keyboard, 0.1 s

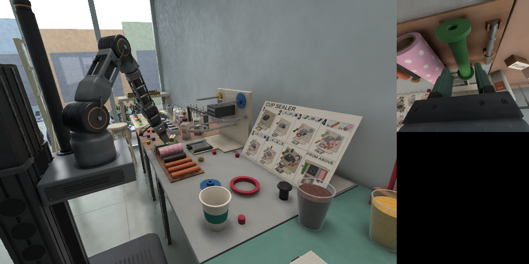R -220 371 1016, 31 94 14, -42 0 91, 46. Base. Camera 452, -2 32 95, 100 7 0

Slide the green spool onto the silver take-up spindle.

> d1 f10 w1
